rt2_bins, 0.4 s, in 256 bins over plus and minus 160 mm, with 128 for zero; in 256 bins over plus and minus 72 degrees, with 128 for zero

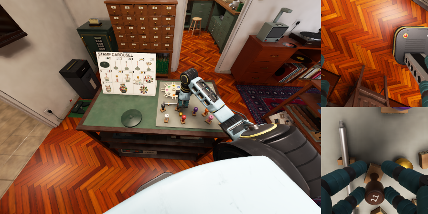R 456 -352 73, 0 0 -100, -87 49 0, 15, tips 19 -16 131, 19 16 131, -19 18 131, -19 -18 131. L 292 450 398, 0 0 -100, 0 -100 0, 112, tips 19 66 131, 19 -66 131, -19 -66 131, -19 66 131. Base. Head -26 52. Camera 119 -32 623, 55 -27 -79, -44 -90 0

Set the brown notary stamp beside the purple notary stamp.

0 127 127 147 128 128 128 219 128 128 128 128 128 128 128 127 128 128 130 127 128 128 128 128 128 128 0 128 128 128 128 128 128 128 128 128 128 128 128 128 128 128 128 128
